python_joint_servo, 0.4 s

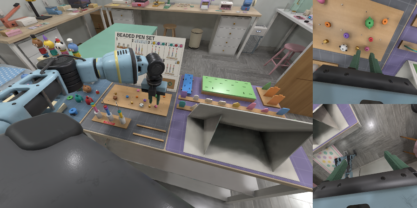R joints 25 116 19 103 119 -99 20, 390 -467 352, 0 0 -100, 0 -100 0, 110. L joints 104 43 -85 88 81 -86 60, 556 264 51, -2 0 -100, 27 -96 -1, 27. Torso joints 402. Base. Head 30 48. Camera 184 39 515, 58 33 -74, 50 -87 0
right.servo_j([0.439, 2.025, 0.335, 1.796, 2.086, -1.730, 0.353])
right.gripper.move(0.110)
left.servo_j([1.816, 0.756, -1.484, 1.539, 1.417, -1.508, 1.052])
left.gripper.move(0.027)
torso.move(0.402)
base.move(0.000, 0.000, 0.000)
head.move(0.521, 0.839)

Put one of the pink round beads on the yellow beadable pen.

left.servo_j([1.799, 0.730, -1.487, 1.502, 1.400, -1.485, 1.043])
head.move(0.519, 0.839)
